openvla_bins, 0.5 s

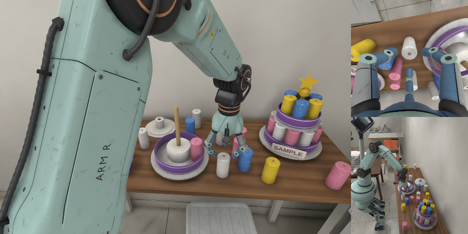R 161 107 619, 7 83 55, -71 -35 61, 58, tips 0 -37 147, 32 19 147, -32 19 147. Base. Camera 559, -7 -83 -55

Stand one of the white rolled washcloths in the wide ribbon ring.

129 144 137 128 128 128 87 128 132 127 123 125 127 134 125 127 128 128 128
